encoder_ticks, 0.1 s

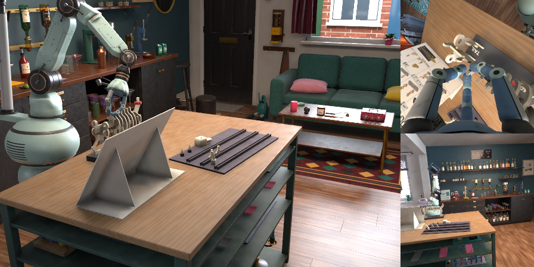R joints 75 18 119 -35 57 -52, -41 -401 197, -58 -1 -81, 81 1 -58, 9, tips 0 -10 147, 13 7 147, -12 6 147. Torso joints 307. Base. Camera -1413 -1530 683, 85 43 -32, 45 -89 0
2901,2250,3406,1645,2693,1457,9,0,-10,147,13,7,147,-12,6,147,307,0,0,2048

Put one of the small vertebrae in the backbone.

2900,2259,3411,1640,2680,1467,0,0,-10,146,4,6,144,-3,6,144,307,0,0,2048
